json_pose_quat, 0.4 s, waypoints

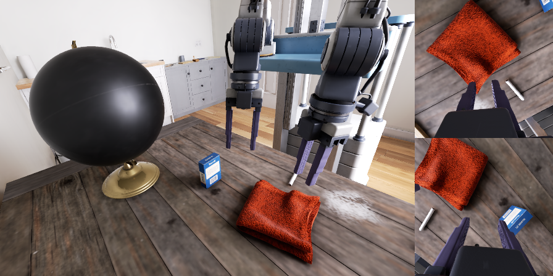R 775 137 133, 16 4 -99, 66 -75 7, 48. L 735 286 98, 6 -11 -99, -38 -92 8, 26. Camera 1092 426 381, -53 -71 -46, -77 63 -9
{"right": {"position": [0.775, 0.137, 0.133], "rotation": [0.009, 0.932, 0.352, 0.084], "gripper": 0.048}, "left": {"position": [0.735, 0.286, 0.098], "rotation": [0.048, 0.979, -0.194, 0.040], "gripper": 0.026}}

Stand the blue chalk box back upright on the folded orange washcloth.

{"right": {"position": [0.799, 0.084, 0.125], "rotation": [-0.002, 0.982, 0.104, 0.160]}, "left": {"position": [0.674, 0.241, 0.079], "rotation": [0.014, 0.998, 0.050, -0.029]}}
